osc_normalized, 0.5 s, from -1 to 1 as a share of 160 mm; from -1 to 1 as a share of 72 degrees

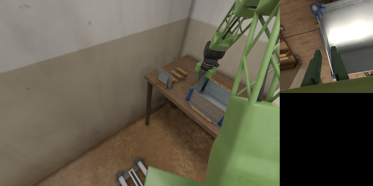R 745 11 118, 0 0 -100, -59 -80 0, 24. Camera 17 217 706, 66 19 -73, 28 -96 0

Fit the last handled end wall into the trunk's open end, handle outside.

[0.125, 0.518, 0.187, -0.001, 0.001, 0.426, 0.54]
